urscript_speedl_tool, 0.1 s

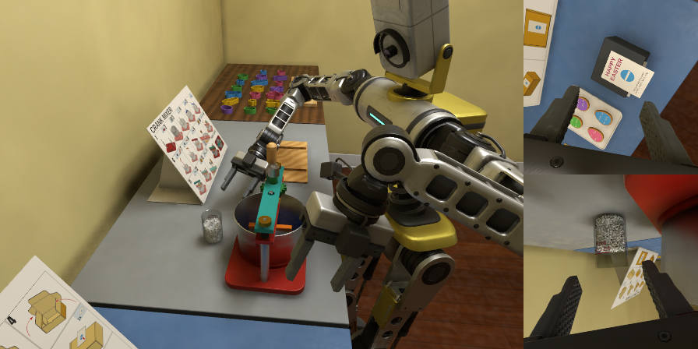R -79 603 908, -47 45 -76, 87 15 -46, 64. L 78 402 382, -36 93 -7, 93 37 4, 64. Base. Camera 705, 0 52 86, 100 0 0

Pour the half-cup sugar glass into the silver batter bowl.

speedl(in_tool([0.029, 0.022, 0.113, 0.16, -0.42, 0.38]), a=5) # right
rq_move(107) # right
speedl(in_tool([0.000, 0.000, 0.000, 0.00, 0.00, 0.00]), a=5) # left
rq_move(107) # left
set_base([0.000, 0.000, 0.00])
